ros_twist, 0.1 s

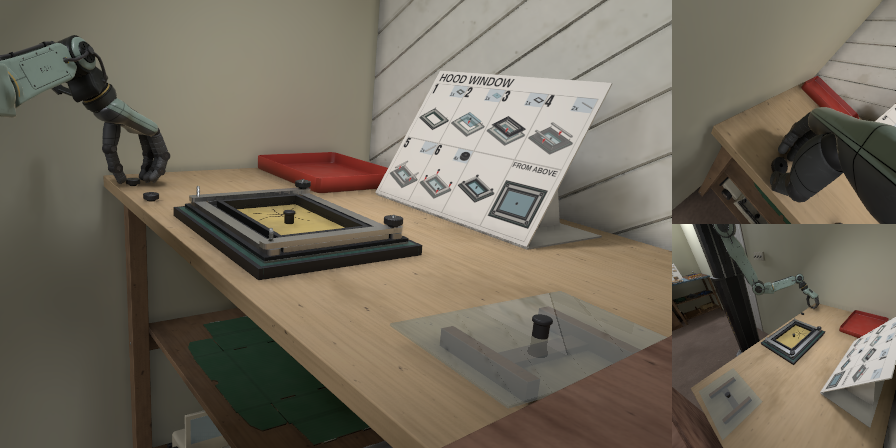R 462 440 24, 0 0 -100, 96 29 0, 32, tips 20 34 148, 27 86 150, 5 84 149, -16 86 146. Base. Camera 216 -880 283, 47 84 -26, 88 -48 5

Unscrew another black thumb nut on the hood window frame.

twist: {linear: {x: 0.015, y: -0.040, z: 0.187}, angular: {x: 0.00, y: 0.00, z: 0.00}}
gripper: {position: 0.040}
thumb: {thumb_x: 0.000, thumb_y: 0.000, thumb_z: 0.000}
index: {index_x: 0.000, index_y: -0.009, index_z: -0.001}
middle: {middle_x: 0.000, middle_y: 0.000, middle_z: 0.000}
ring: {ring_x: 0.000, ring_y: 0.000, ring_z: 0.000}
cmd_vel: {linear: {x: 0.000, y: 0.000}, angular: {z: 0.00}}
